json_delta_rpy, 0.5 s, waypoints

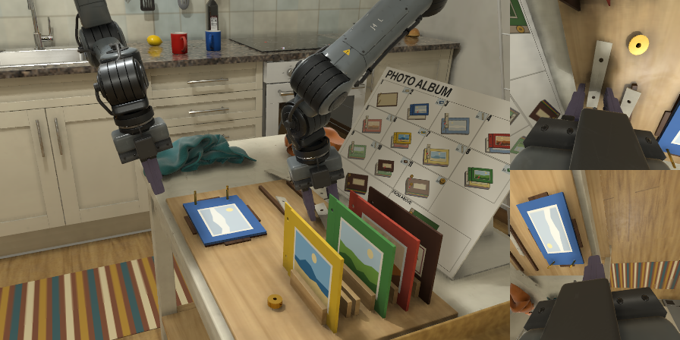R 308 -39 907, -6 20 -98, 33 -92 -21, 0. L 305 283 849, -9 23 -97, 8 -97 -23, 36. Base. Camera 1111 114 1283, -92 4 -40, 4 100 1

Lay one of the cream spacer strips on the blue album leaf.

{"left": {"position": {"x": 0.0, "y": -0.1, "z": -1.1}, "grip": 0.00}, "base": {"forward": 0.1, "left": -0.1, "turn_left": 0.0}}
